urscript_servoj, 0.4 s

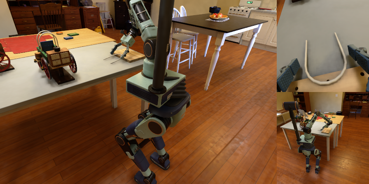R joints 22 50 -27 90 57 90 27, 482 -144 852, 11 75 -65, 99 -15 0, 122. Torso joints 270. Base. Camera -427 736 1320, 51 -67 -54, -78 -63 3
servoj([0.3764, 0.8805, -0.4771, 1.5689, 0.9963, 1.5681, 0.4684])
rq_move(30)
set_torso([0.270])
set_base([0.000, 0.000, 0.0000])

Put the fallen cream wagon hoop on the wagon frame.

servoj([0.3752, 0.9037, -0.4633, 1.5776, 1.0111, 1.5455, 0.4533])
